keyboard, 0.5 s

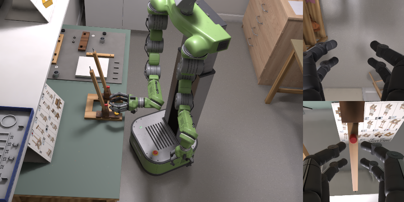R -83 1440 1212, -100 5 -3, 3 -1 -100, 26, tips 18 -21 147, 18 21 146, -18 21 146, -18 -21 147. L 319 1592 944, 0 100 0, 100 0 -3, 59, tips 19 38 146, 18 -38 146, -18 -38 146, -18 38 146. Base. Camera 1579, 7 76 65, 100 -10 0

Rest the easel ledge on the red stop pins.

R> d12 r3 x1
